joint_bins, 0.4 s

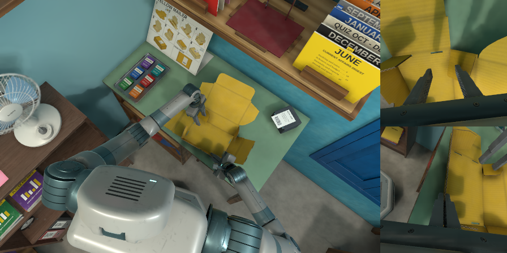R joints -2 37 -43 109 29 -41 141, 433 -132 41, 42 49 -77, 91 -22 35, 3. L joints 35 -1 -35 60 33 -86 -73, 615 -13 56, -7 -25 -97, 97 -22 -1, 57. Torso joints 922. Base. Camera 90 -107 1369, 33 10 -94, 30 -96 0

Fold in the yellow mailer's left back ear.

128 128 128 128 128 128 128 0 129 127 128 124 128 130 127 113 128 128 128 128
